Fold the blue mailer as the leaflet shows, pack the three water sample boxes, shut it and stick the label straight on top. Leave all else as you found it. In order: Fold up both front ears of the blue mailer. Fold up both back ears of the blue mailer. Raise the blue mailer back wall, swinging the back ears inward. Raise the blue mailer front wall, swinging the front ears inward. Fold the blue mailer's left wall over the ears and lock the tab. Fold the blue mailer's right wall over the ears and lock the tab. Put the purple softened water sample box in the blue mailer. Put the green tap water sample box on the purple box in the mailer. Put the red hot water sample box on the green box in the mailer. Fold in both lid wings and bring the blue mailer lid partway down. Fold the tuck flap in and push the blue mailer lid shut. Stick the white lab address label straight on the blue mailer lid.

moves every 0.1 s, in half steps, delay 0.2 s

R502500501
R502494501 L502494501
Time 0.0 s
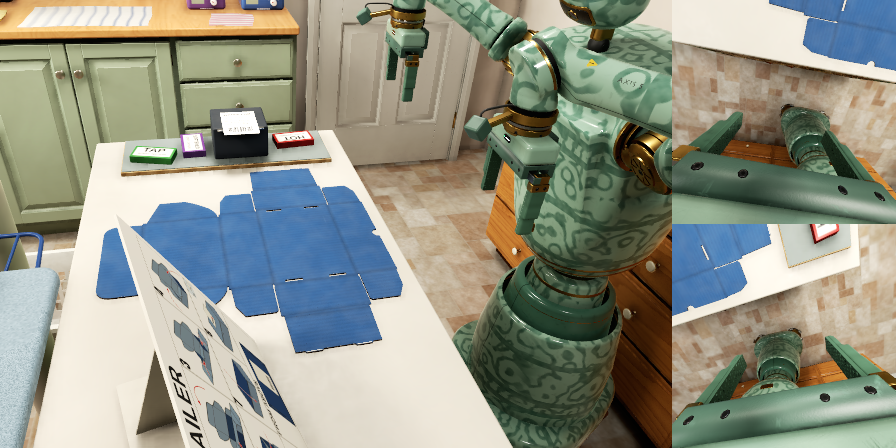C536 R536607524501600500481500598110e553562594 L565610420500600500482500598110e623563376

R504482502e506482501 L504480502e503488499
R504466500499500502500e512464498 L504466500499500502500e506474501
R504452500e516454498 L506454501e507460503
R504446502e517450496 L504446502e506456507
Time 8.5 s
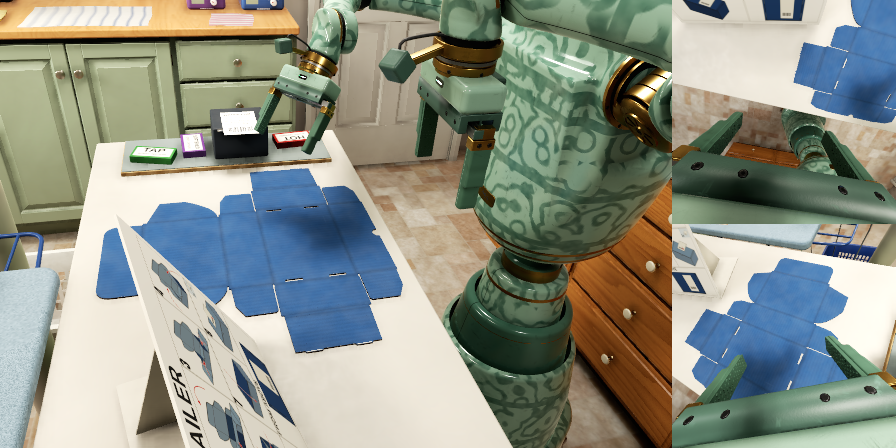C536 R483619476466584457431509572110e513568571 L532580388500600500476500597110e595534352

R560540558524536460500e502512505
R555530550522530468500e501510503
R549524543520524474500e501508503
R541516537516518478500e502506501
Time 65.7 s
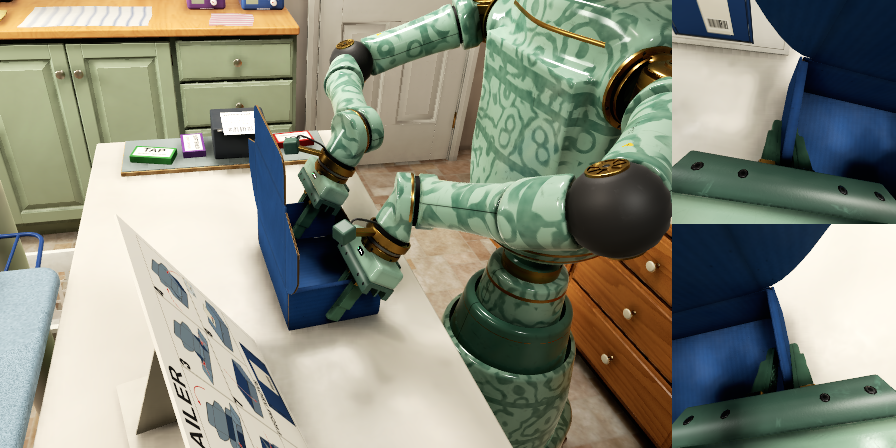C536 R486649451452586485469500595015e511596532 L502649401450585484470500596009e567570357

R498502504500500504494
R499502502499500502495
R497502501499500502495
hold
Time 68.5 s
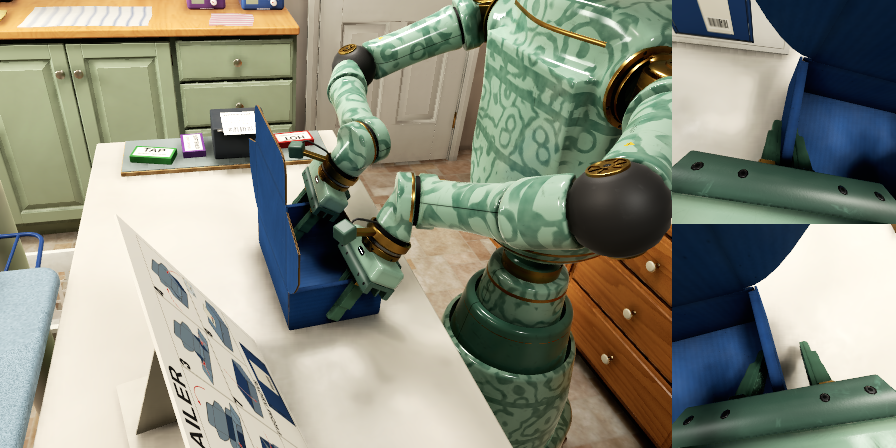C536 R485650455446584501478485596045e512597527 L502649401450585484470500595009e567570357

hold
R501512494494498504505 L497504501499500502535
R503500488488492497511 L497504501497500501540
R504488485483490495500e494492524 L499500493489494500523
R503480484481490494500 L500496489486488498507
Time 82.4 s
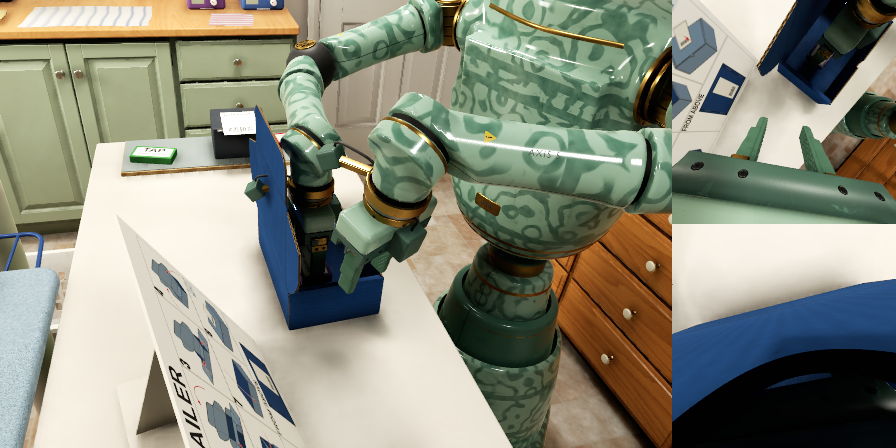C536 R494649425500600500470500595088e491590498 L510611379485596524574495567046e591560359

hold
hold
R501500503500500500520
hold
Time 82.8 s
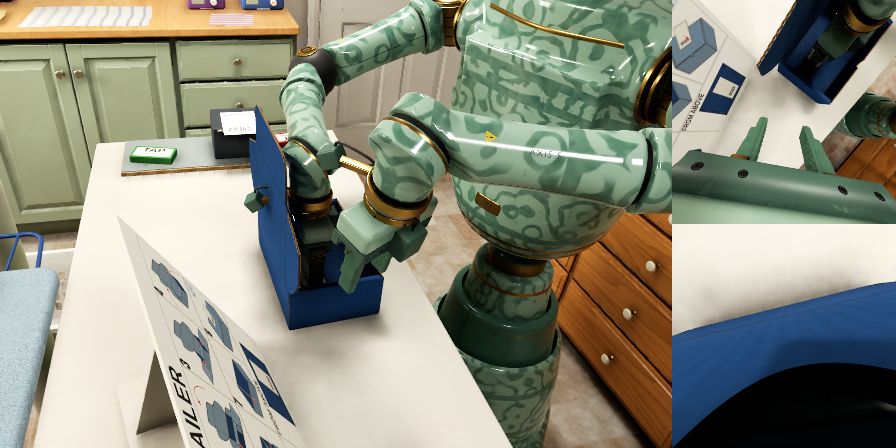C536 R494651425500600500470500595088e491590498 L510611379485596524574495567046e591560359

R499500502
hold
hold
hold
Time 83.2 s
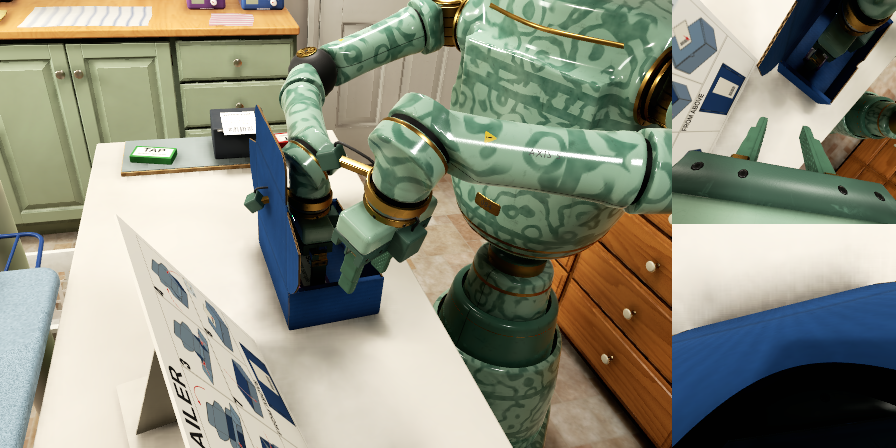C536 R494652425500600500470500595108e491590498 L510611379485596524574495567046e591560359

R502490501
R502474501
R500450500
R499422502
R501410513499500502500
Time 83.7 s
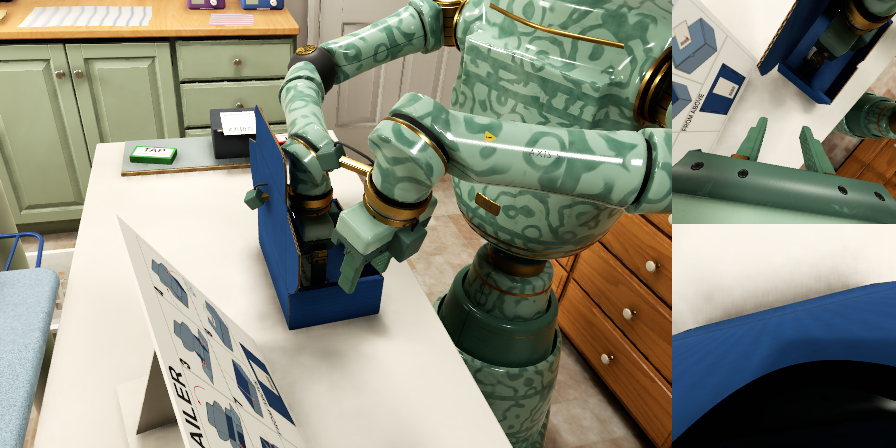C536 R494648425500600500470500595108e490587498 L510611379485596524574495567046e591560359

R503414534
R501430559500502504497
R500448581499504508500
R499464593499504508500
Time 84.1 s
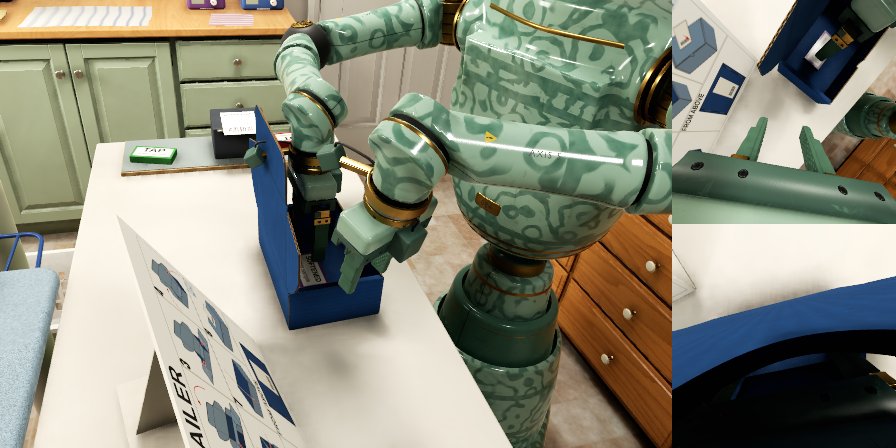C536 R494630430499600499470500595108e486576505 L510611379485596524574495567046e591560359

R497470597499506508500
R491474596499506508497e491484592
R483476595501506507500e497488592
R474478596501506507497
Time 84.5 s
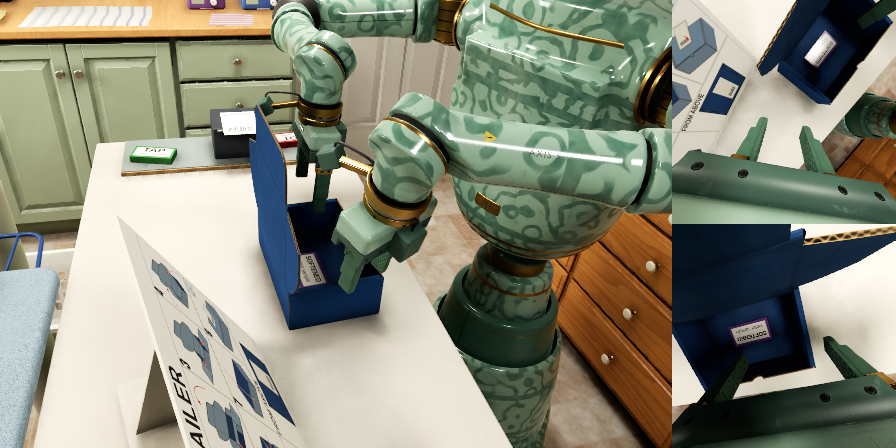C536 R493623447492600497473500596105e482571520 L510611379485596524574495567046e591560359

R466480594501506507500
R458482588499506506497
R450486585499506506500
R441490581501506507497
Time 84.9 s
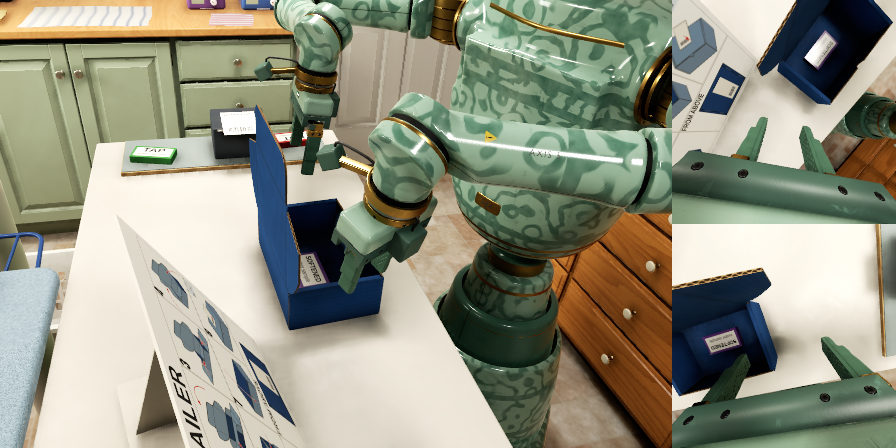C536 R487618467486599497477500597099e483568541 L510611379485596524574495567046e591560359

R435494574502508505500
R429498569501508503500
R422500564500508504500
R419504557500506504497
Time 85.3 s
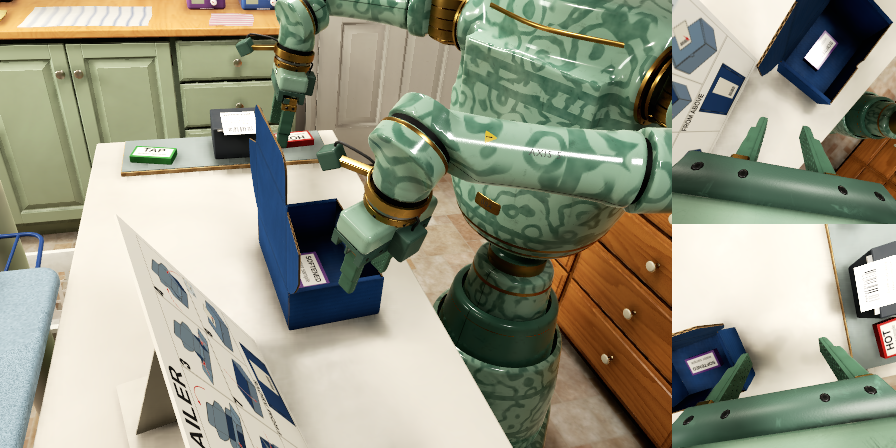C536 R473615487482598498483499598093e489568562 L510611379485596524574495567046e591560359

R417508551501506503500
R413510545499508502497
R412514543499508502500
R412518538501506503497
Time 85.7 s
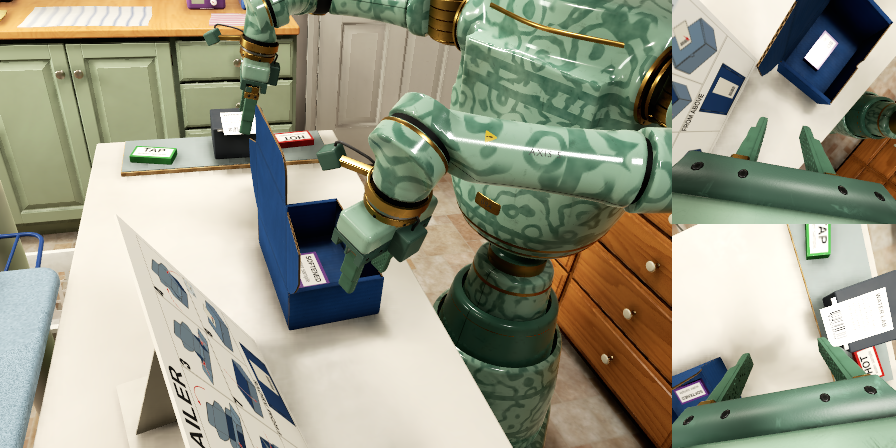C536 R457616497480598498487499599090e492569567 L510611379485596524574495567046e591560359

R411520536501506503500
R410522531499506502497
R411526529499506502500
R412530527500508504497
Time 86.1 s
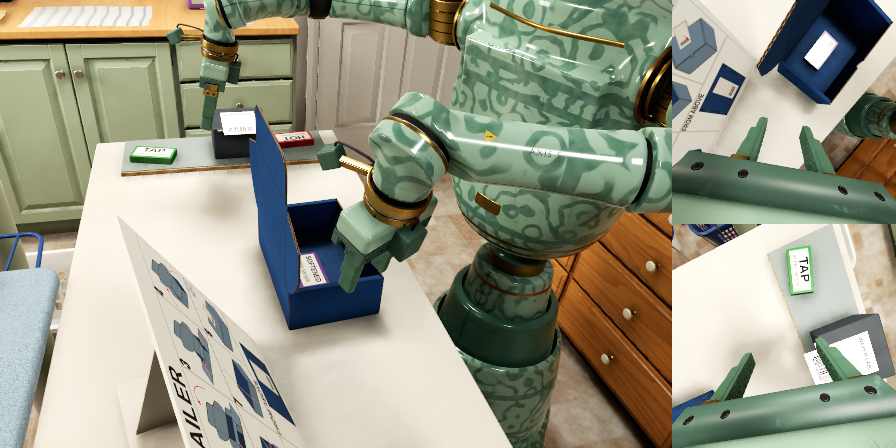C536 R435621507480598499493499600081e490572564 L510611379485596524574495567046e591560359

R412534527500508504500
R415534526499506502497
R417536525499506502500
R435532520500506504500
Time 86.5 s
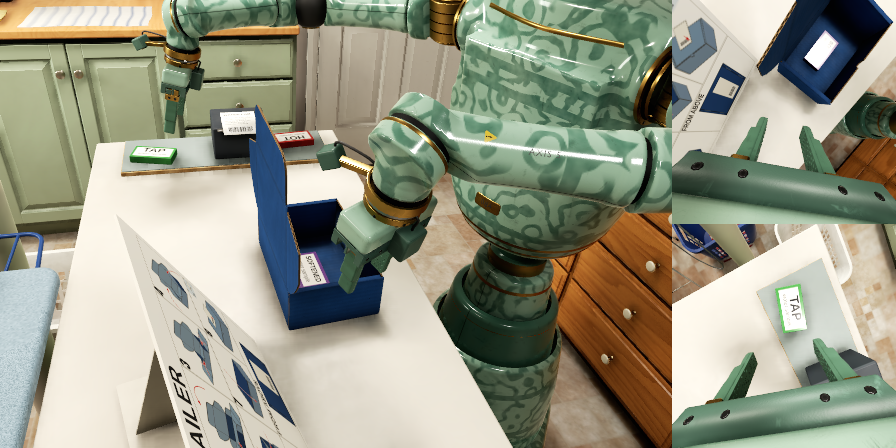C536 R415628513479598500498500600075e486576553 L510611379485596524574495567046e591560359

R455522513500506504500
R473512508
hold
hold
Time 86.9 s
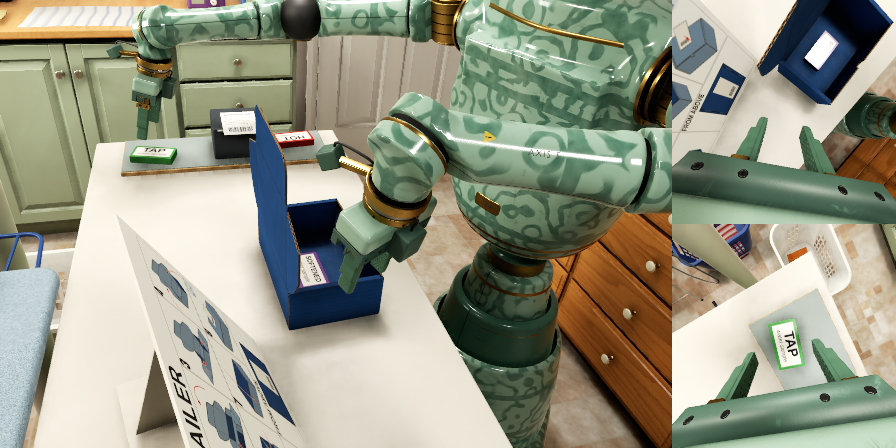C536 R403634517479598500502500600075e484577542 L510611379485596524574495567046e591560359

hold
hold
hold
hold
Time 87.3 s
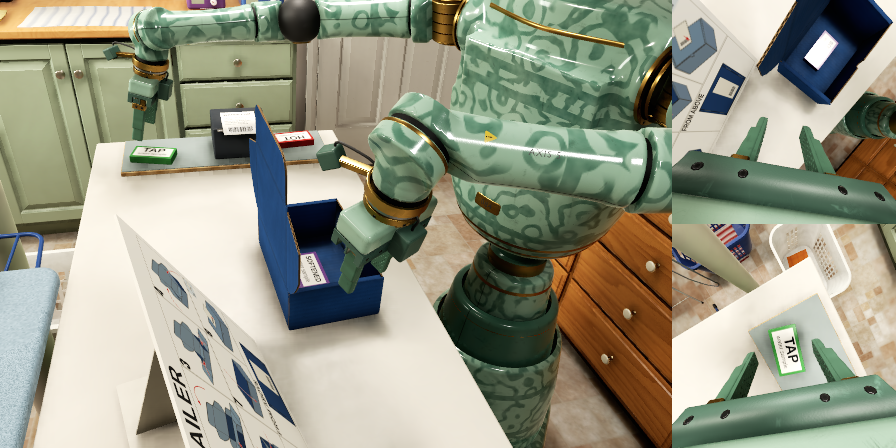C536 R402634517478597500502500600075e483577540 L510611379485596524574495567046e591560359

R503498499
hold
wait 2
R504510500
R506522501
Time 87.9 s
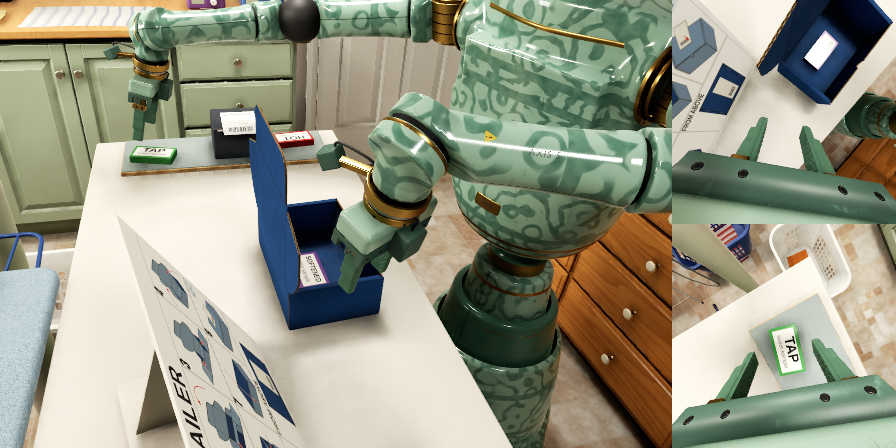C536 R402634517478597500502500600075e483577540 L510611379485596524574495567046e591560359

R510536502
R512548498500498500500
R509550499
R504542500
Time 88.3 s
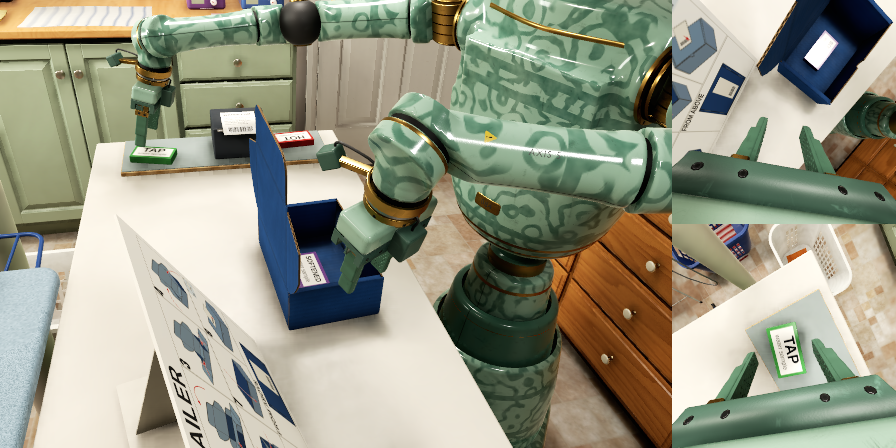C536 R404641517478597500502500600075e484581542 L510611379485596524574495567046e591560359

R503528499
R502516501
hold
R502500501
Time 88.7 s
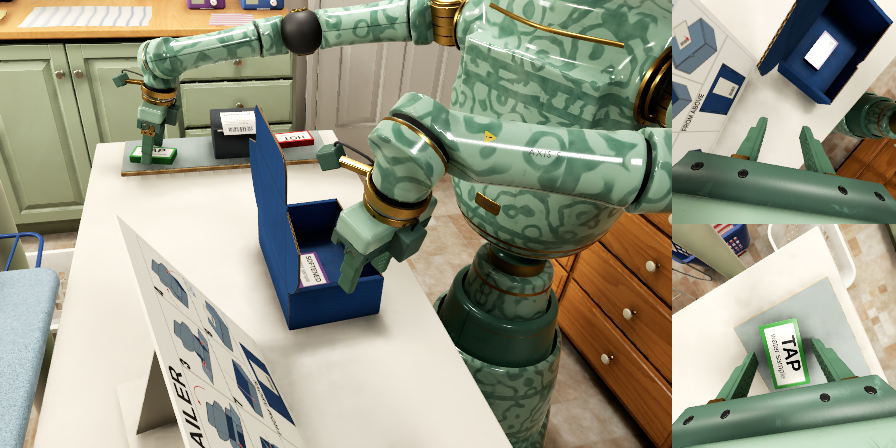C536 R405649517478598500501500600075e485584541 L510611379485596524574495567046e591560359

R500500500500500500497
hold
hold
R503498499500500500497
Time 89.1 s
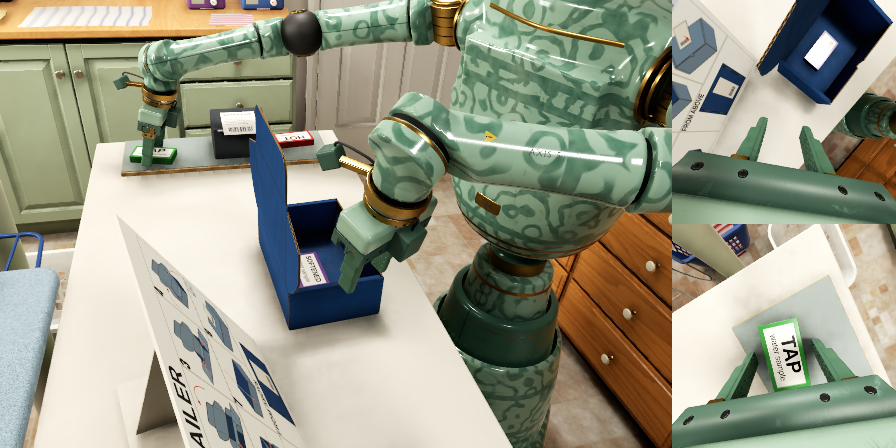C536 R405650517478597500501500600074e485584540 L510611379485596524574495567046e591560359

hold
R502498501500500500497
hold
R499498502500500500497
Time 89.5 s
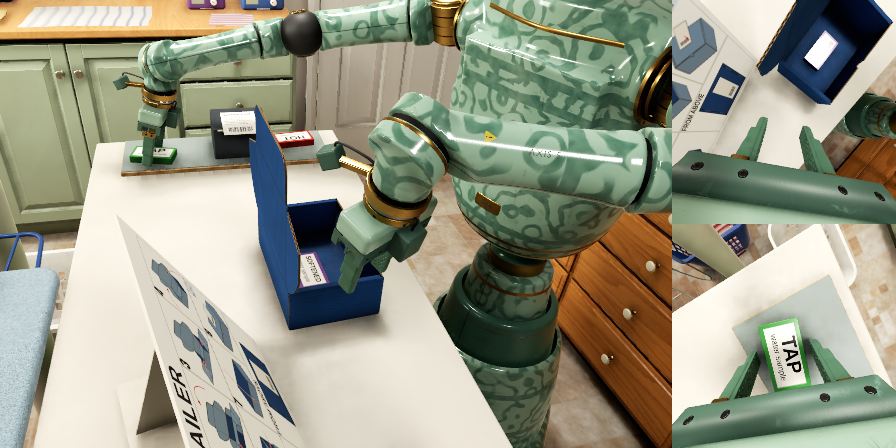C536 R405650517478598500501500600066e485584540 L510611379485596524574495567046e591560359

hold
R500498500500500500497
hold
R503498499500500500497
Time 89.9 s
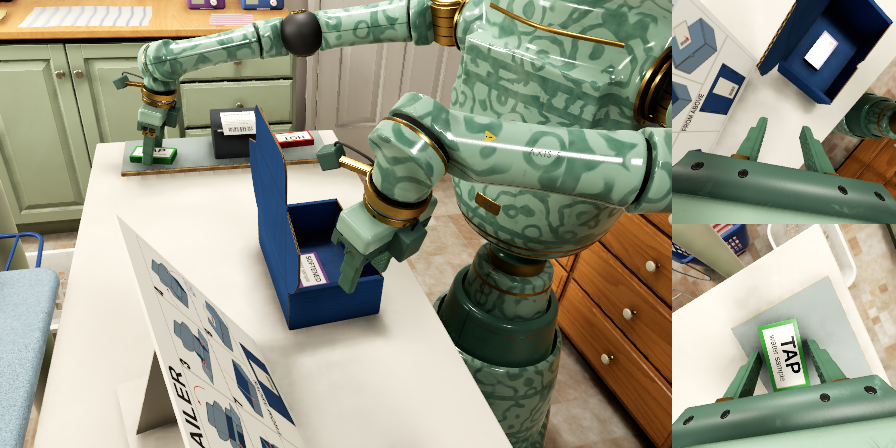C536 R404649517478598500502500600060e485584540 L510611379485596524574495567046e591560359

hold
R502500501500500500497
hold
R500500500500500500497
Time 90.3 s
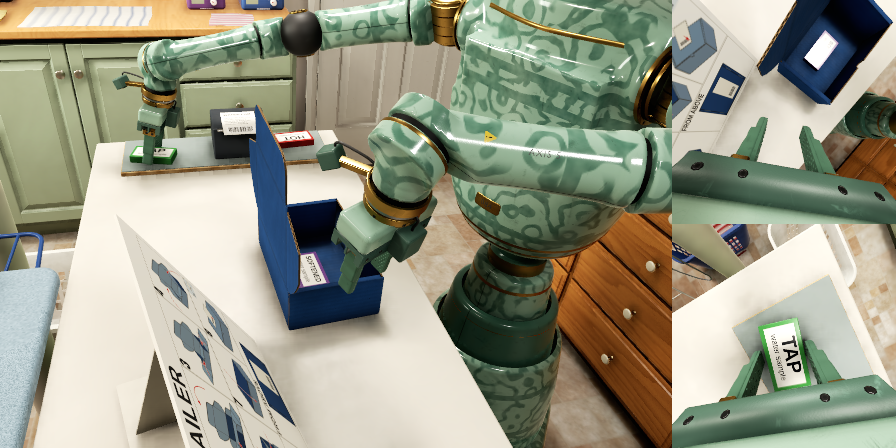C536 R405649517478598500502500600054e485584540 L510611379485596524574495567046e591560359

hold
R500498500500500500497
hold
R502498501499500502497
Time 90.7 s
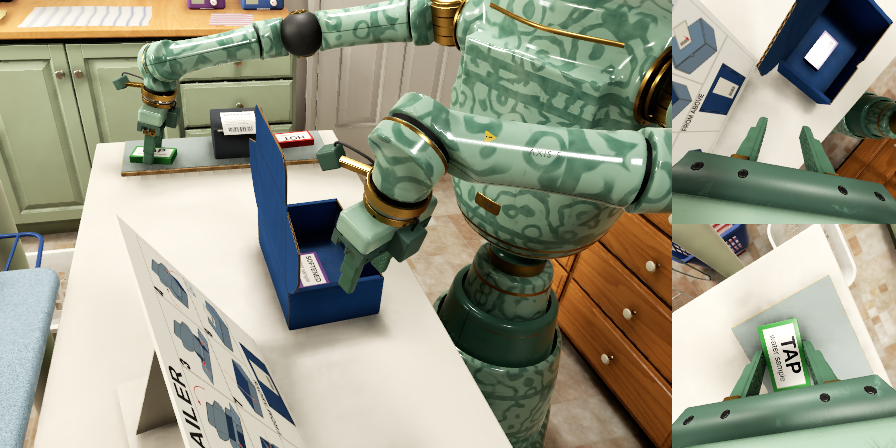C536 R404650517478598500502500600049e484584540 L510611379485596524574495567046e591560359

hold
hold
hold
hold
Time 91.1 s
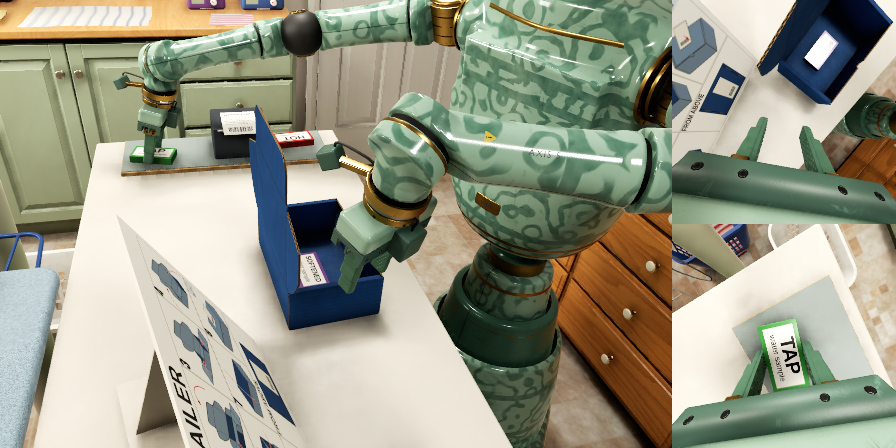C536 R405649517477597500501500600049e485584541 L510611379485596524574495567046e591560359

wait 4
R502482501
R505462498
R520442485500498500500
R539432469500496500500
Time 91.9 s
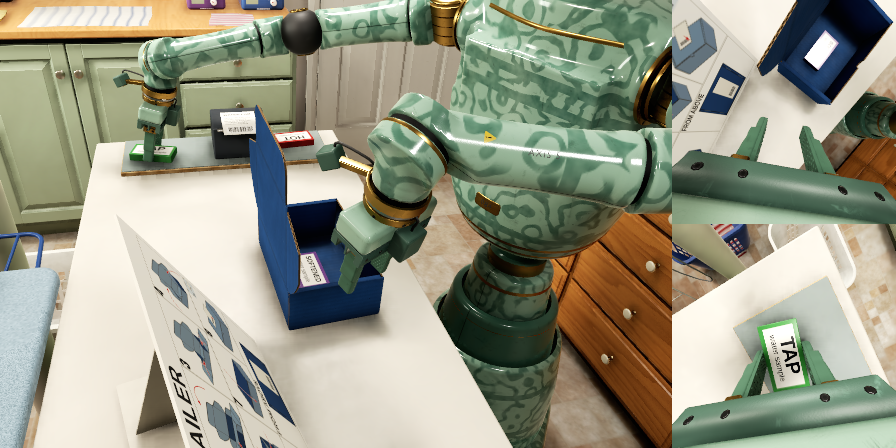C536 R405646517477597500502500600049e485583543 L510611379485596524574495567046e591560359

R558438457500494500500
R572452450500494500500e511478546
R579464447500494500500e511482540
R584470451500494500500e511484535
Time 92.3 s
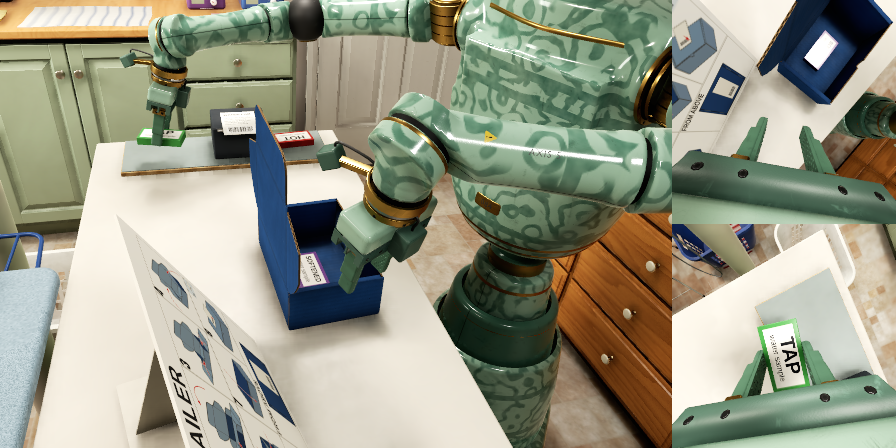C536 R414634510477597500498500600049e486579551 L510611379485596524574495567046e591560359

R587472455498492499500
R590474458499492497500
R594478460499492497500
R594482460501494498500 L502500501
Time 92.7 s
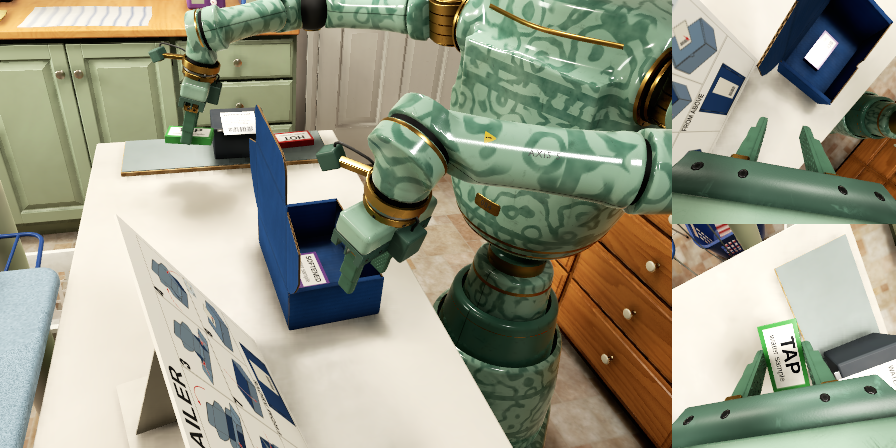C536 R435627499476597498493500600049e489575560 L510611379485596524574495567046e591560359

R593486462501494498500
R594488460499492497500
R594492458500492496500
R592496453500492496500
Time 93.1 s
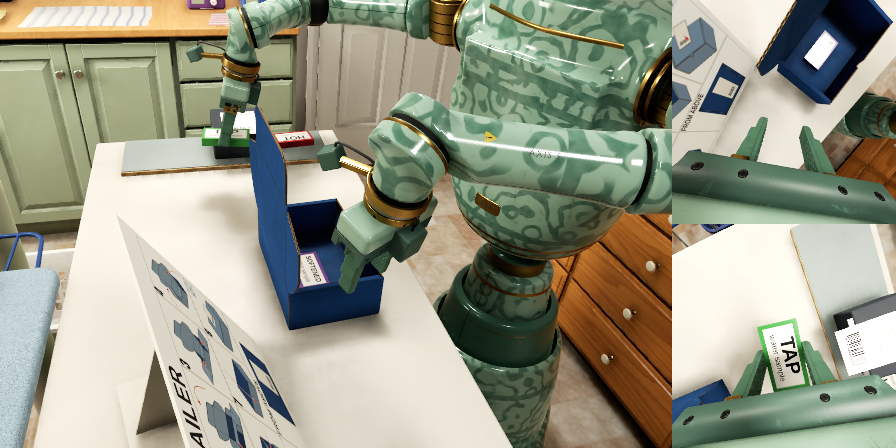C536 R455623490476597497487500599049e490573562 L510611379485596524574495567046e591560359

R589498445499492497500
R586500441501492498500
R578502436501492498500
R570504428499492497500
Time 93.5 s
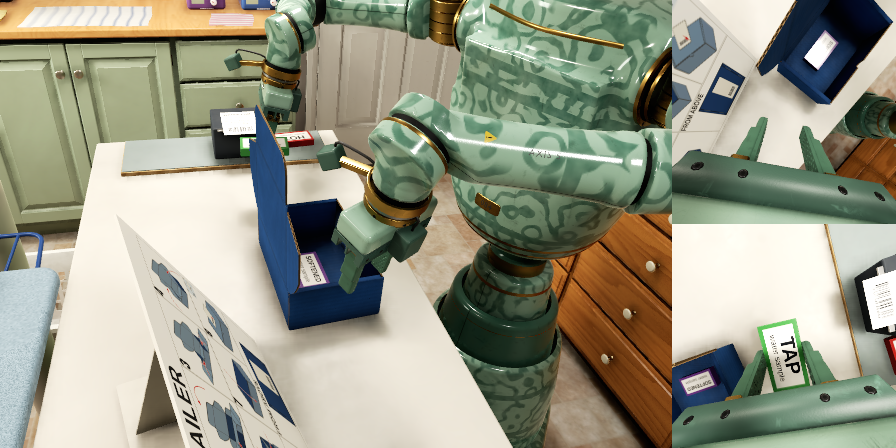C536 R472623481477597496482500598049e488573557 L510611379485596524574495567046e591560359

R561508419499492497500
R552508414501492498500
R541508409500494500500
R533508408498494499500
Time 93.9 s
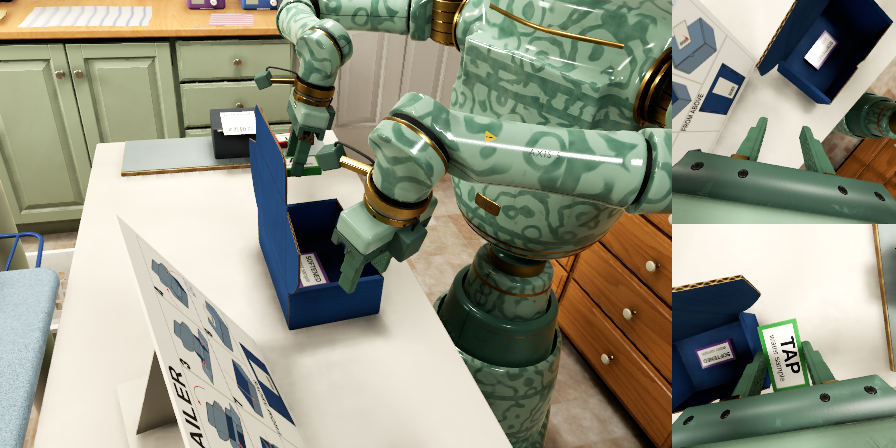C536 R487625462479598495476500597049e482573536 L510611379485596524574495567046e591560359

R524508404498494499500
R516508402499494502500
R511514403499494502500
R507524407497494501500
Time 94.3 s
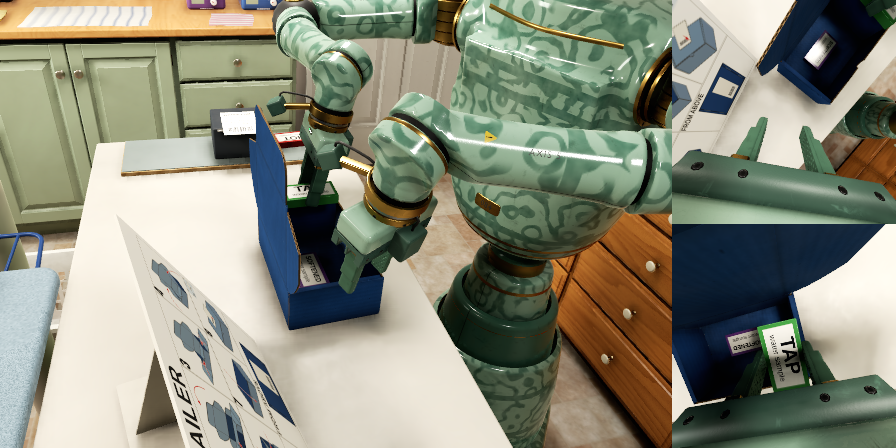C536 R493626444479598495473499596049e482573519 L510611379485596524574495567046e591560359

R504548434e524546445
R501570463
R499574487
R498564499
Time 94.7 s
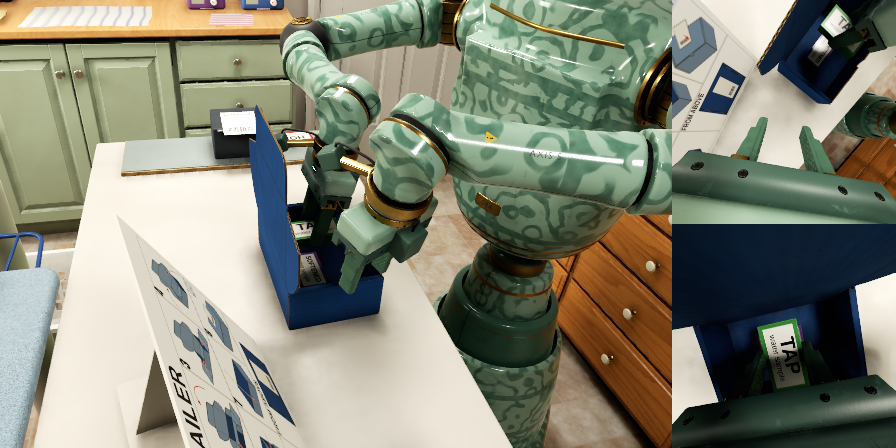C536 R495637426479598494470500595049e488582501 L510611379485596524574495567046e591560359

R499544502
R499526502
R499510502
hold
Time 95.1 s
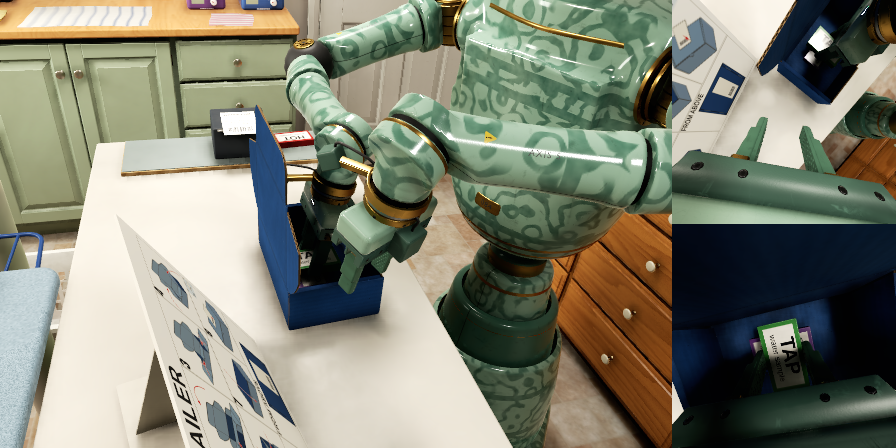C536 R494647426479597493470500595049e490588501 L510611379485596524574495567046e591560359

hold
R500500500500498500524 L510498498500496500500
L523498492500490500500
L540500487500482500500
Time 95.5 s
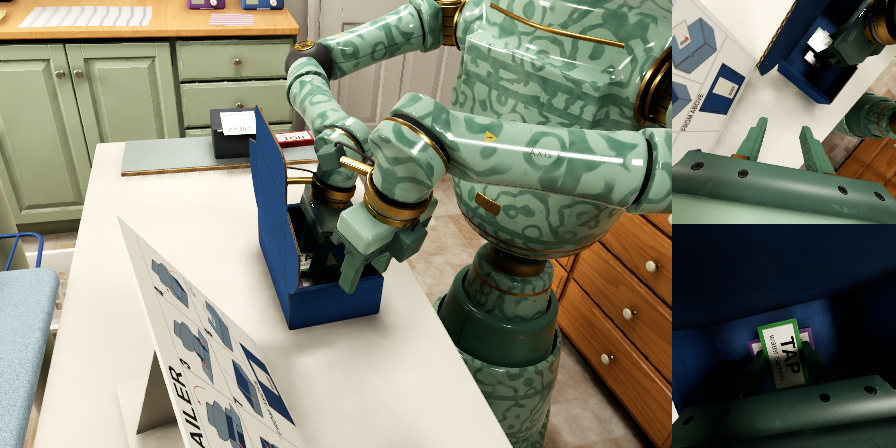C536 R494648426479598493469500595051e490589501 L511611379485596524573495568046e592560359

R502496501 L554500482500474500500e563486475
R502480501 L558498481500472500500
R502460501 L555498483500476500500
R501434503 L540498489502482501500
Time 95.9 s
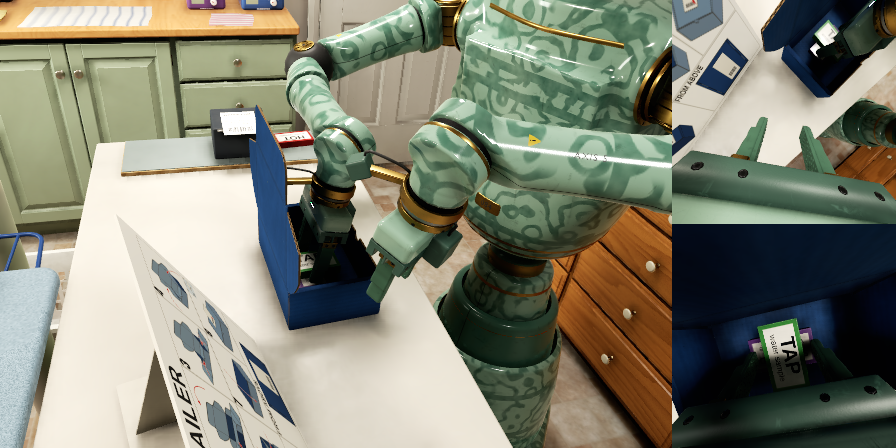C536 R494646426479597493469500595073e489588501 L521611375481596520561495579046e604557354

R498414510 L525500493501488498500
R492424538501498498500 L512500497501494498500
R485448570501494498500
R481468590501494498500
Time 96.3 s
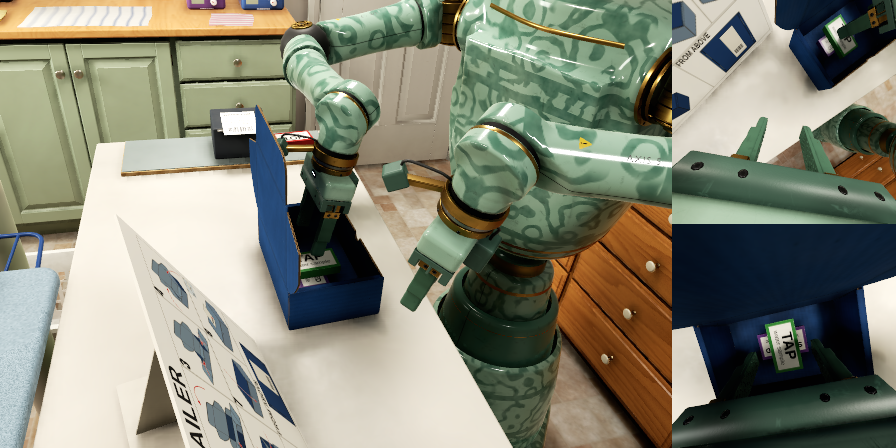C536 R494632428479597492468501595073e487580501 L527611373479596519553495585046e611557352

R481482599503494497500
R480490602503492497500e490502605
R480496602503492497500
R479506604503492497500
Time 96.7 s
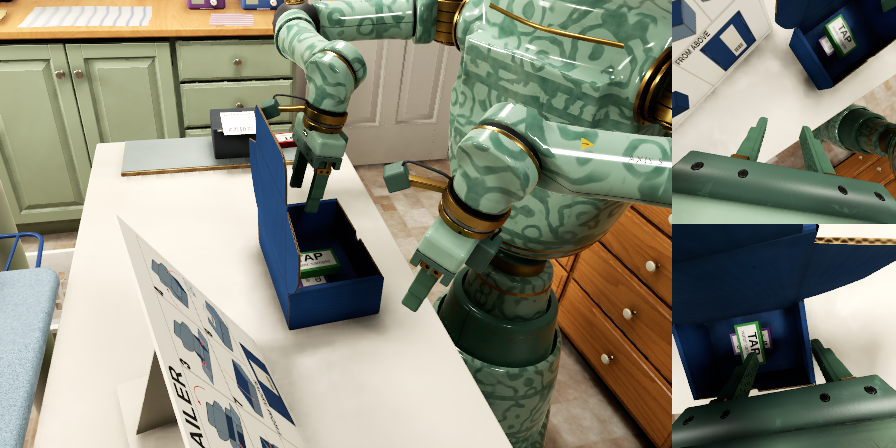C536 R489625450481598492463500593073e482575525 L527611373479596519553494585046e611557352

R476512601503492497500
R477520595503492499500
R476526586501494498500
R481524564501494498500
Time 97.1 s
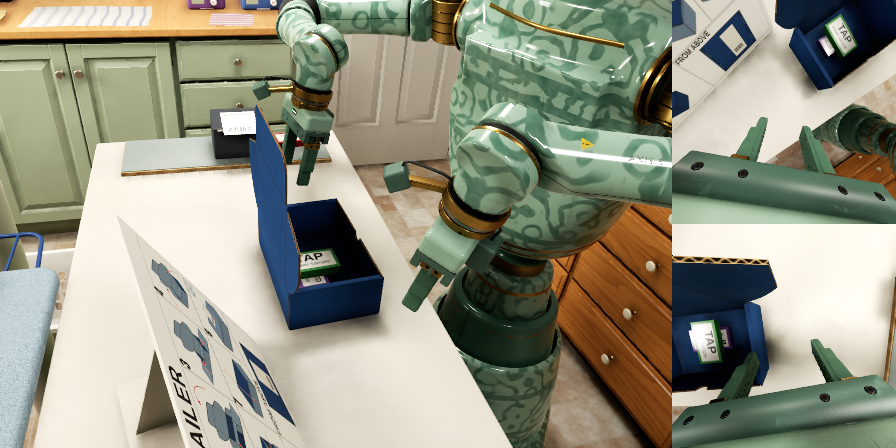C536 R485627468483598492458500591073e483576542 L527611373479596519553494585046e611557352

R490516539
R497508518
R498502506502500501500
hold
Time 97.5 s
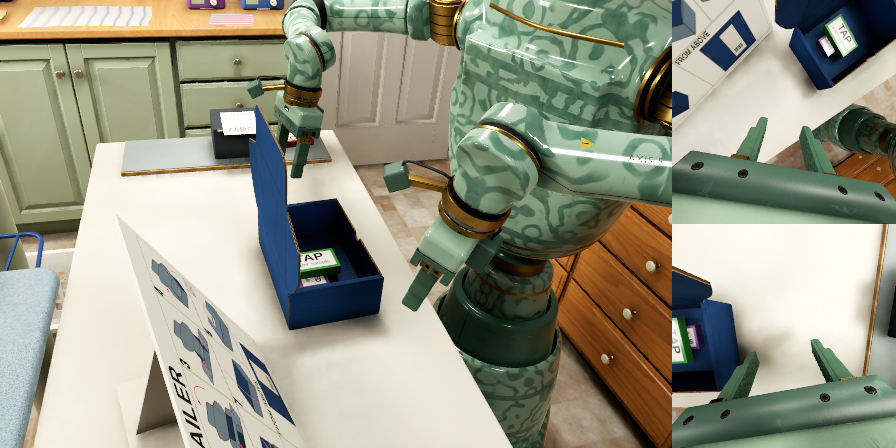C536 R481632480484598491455500589073e488578557 L527611373479596519553494585046e611557352

hold
B500501499
B500506490
B499516474
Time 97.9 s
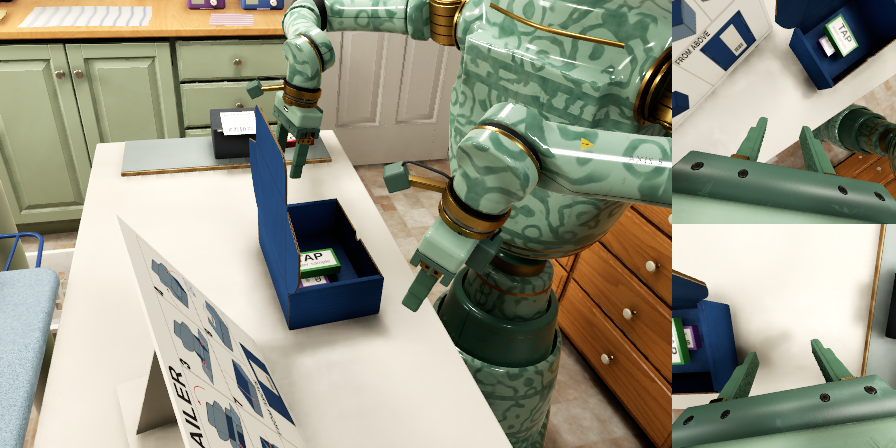C536 R481632481484598492455500589073e489578558 L527611373479596519553495585046e611557352

B499526457
B499533445
B499537439
B499536441
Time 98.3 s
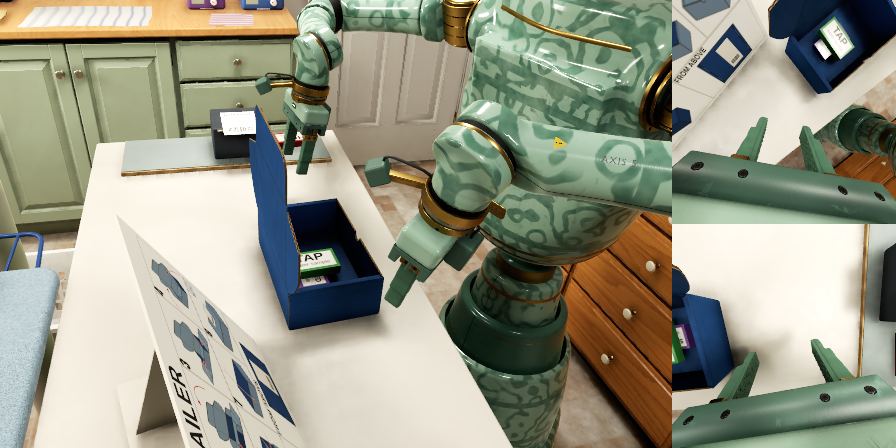C536 R486632486483598494463500593073e498578561 L521611374481596521560495580046e605557347

B499531448
B499522462
B500512479
hold
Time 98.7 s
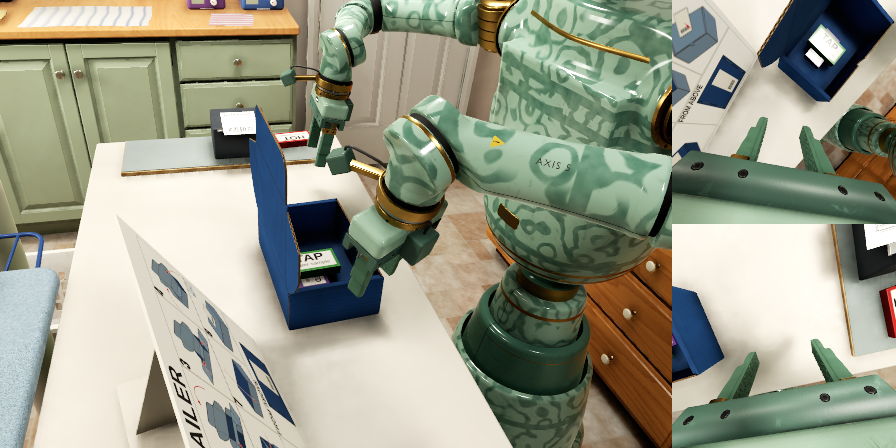C536 R496632494482598497480500598073e524578567 L511611378485596524574494567046e586557336

hold
hold
hold
hold
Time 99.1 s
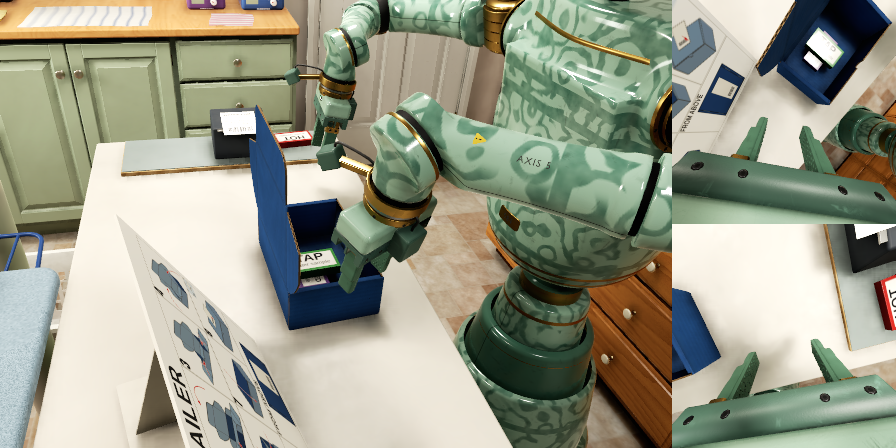C536 R496632495482598497481500598073e525578567 L510611379485596524574494567046e585557336

hold
R498500504
R495500517500498500500
R488500534
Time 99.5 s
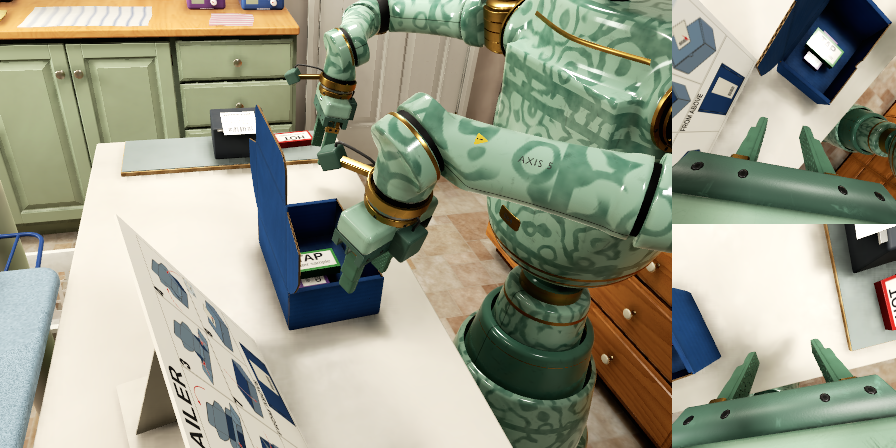C536 R496632496482598497481500598073e525578568 L510611379485596524574494567046e585557336

R479502563501494498500
R472506586502492496500
R469506598501492498500
R472506601501492498500
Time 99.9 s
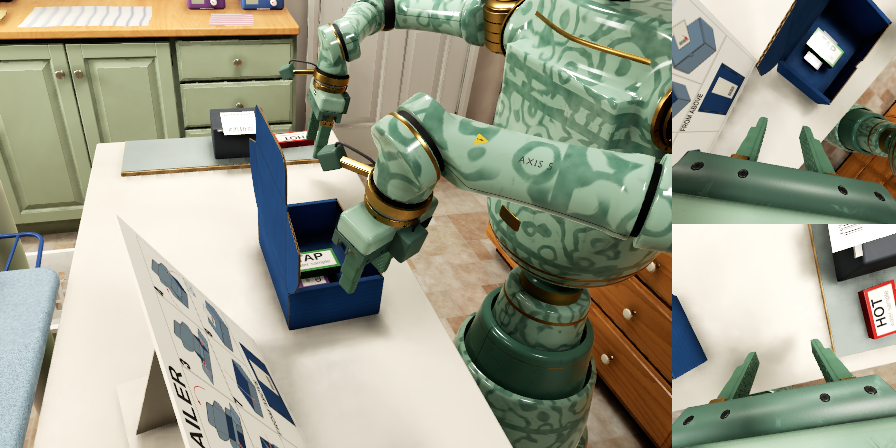C536 R492633508484599497477500597073e532576575 L510611379485596524574494567046e585557336

R471504598501490498500
R466504594501490498500
R460504592501492498500
R458504582501494498500
